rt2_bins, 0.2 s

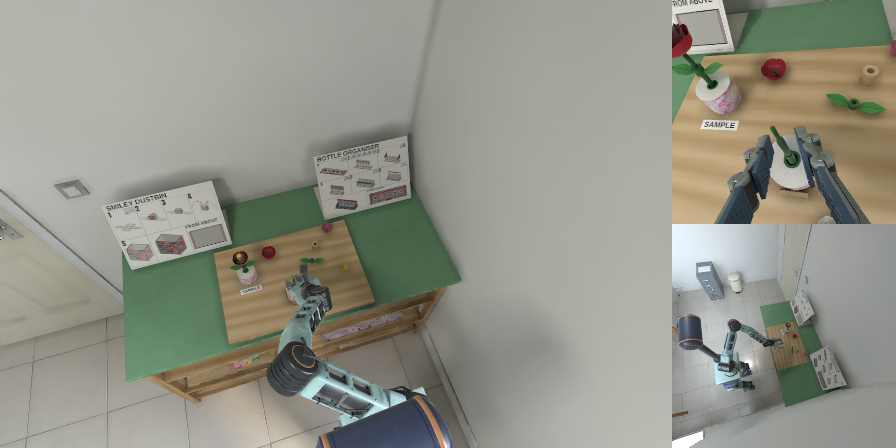R 590 183 142, 63 21 -75, 31 -95 0, 30. Camera -36 221 1522, 51 -16 -85, -30 -95 0

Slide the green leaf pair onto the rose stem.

0 115 124 143 128 128 128 200
